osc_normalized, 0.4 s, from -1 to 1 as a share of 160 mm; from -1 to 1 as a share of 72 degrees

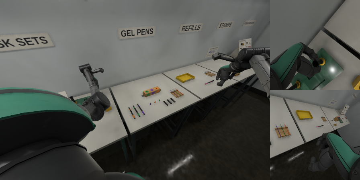R 728 -93 267, 0 -1 -100, 100 9 -1, 26, tips 16 19 107, 16 76 108, 6 43 75, -10 40 66, -22 39 60. L 382 671 96, -25 -25 -94, -63 -70 35, 15, tips 16 -24 124, 23 -52 125, 7 -58 126, -10 -43 56, -22 -42 51. Base. Head 35 38. Camera 84 49 580, 63 46 -63, 57 -82 -2

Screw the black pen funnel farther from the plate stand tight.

[0.000, 0.000, 0.000, 0.000, 0.000, 0.000, 0.44, 0.000, 0.000, 0.000, 0.000, 0.000, 0.000, 0.000, 0.000, 0.000, 0.000, 0.000, 0.000, 0.000, 0.000, 0.000, 0.004, -0.019, -0.001, -0.007, 0.003, -0.621, 0.98, 0.000, 0.000, 0.000, 0.006, -0.005, 0.003, 0.000, 0.000, 0.000, 0.000, 0.000, 0.000, 0.000, 0.000, 0.000, 0.000, 0.000, 0.000, 0.000, 0.000]
